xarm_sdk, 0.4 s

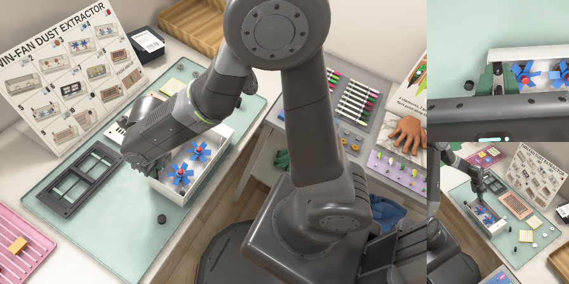R 465 87 89, 0 -2 -100, 3 -100 2, 15. Base. Camera 205 380 790, 21 -54 -82, -85 -51 12
arm.set_servo_cartesian([465.1, 86.9, 89.2, 178.7, 0.2, 1.6])
arm.set_gripper_position(115)
base.move(0.0, 0.0, 0.0)

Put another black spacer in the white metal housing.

arm.set_servo_cartesian([465.2, 86.4, 87.2, 178.7, 0.0, 1.7])
arm.set_gripper_position(231)
base.move(0.2, 0.0, 0.0)
